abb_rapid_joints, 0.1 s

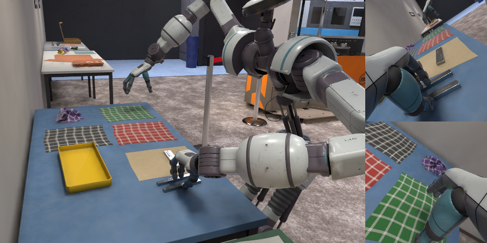R joints 33 127 -54 112 -6 10 117, 464 -690 990, 0 0 -100, 100 0 0, 119, tips 21 -14 152, 30 130 154, 6 130 155. L joints 80 74 -78 118 129 -36 -72, 532 186 880, 5 -38 -92, -14 91 -39, 28, tips 22 -33 153, 30 -81 155, 5 -82 155. Torso joints 456. Base. Camera 916 1081 1433, -37 -87 -33, -93 37 4
T_ROB_R: MoveAbsJ [33.4,127.3,-53.7,111.9,-5.7,10.1,116.7], vmax, fine, tool0;
T_ROB_R: g_MoveTo 119.0;
T_ROB_R: Set_thumb [21.3,-13.6,151.9];
T_ROB_R: Set_index [29.9,129.6,153.6];
T_ROB_R: Set_middle [5.7,130.3,154.5];
T_ROB_L: MoveAbsJ [79.8,73.8,-78.2,118.5,128.8,-35.6,-72.2], vmax, fine, tool0;
T_ROB_L: g_MoveTo 27.7;
T_ROB_L: Set_thumb [21.7,-33.4,153.2];
T_ROB_L: Set_index [30.3,-81.4,154.9];
T_ROB_L: Set_middle [5.3,-81.6,154.8];
Set_torso [455.6];
Set_base [0.0,0.0,0.0];

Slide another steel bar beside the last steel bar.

T_ROB_R: MoveAbsJ [33.4,127.4,-53.7,111.9,-5.7,10.1,116.8], vmax, fine, tool0;
T_ROB_R: Set_thumb [21.2,-13.5,151.9];
T_ROB_R: Set_index [30.0,129.5,153.6];
T_ROB_L: MoveAbsJ [81.5,73.2,-80.1,118.6,128.8,-34.7,-71.9], vmax, fine, tool0;
T_ROB_L: g_MoveTo 27.8;
T_ROB_L: Set_thumb [21.0,-33.4,153.3];
T_ROB_L: Set_index [30.3,-81.3,154.9];
